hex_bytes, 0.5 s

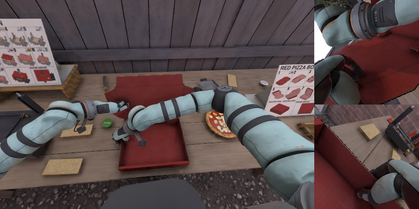R -147 535 208, 0 100 0, -100 0 -9, 0, tips 13 35 104, 19 44 104, 3 45 104. L -154 389 322, 15 54 83, -99 13 10, 31, tips 13 -9 91, 13 -69 91, 5 -37 63. Base. Head -8 44. Camera 550, 1 78 63, 100 -2 0

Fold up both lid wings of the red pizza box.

800800800800800800FFF8008008008008008008008008007208B1AEB827CAB614A158008008008037F180C800800800800800800800800
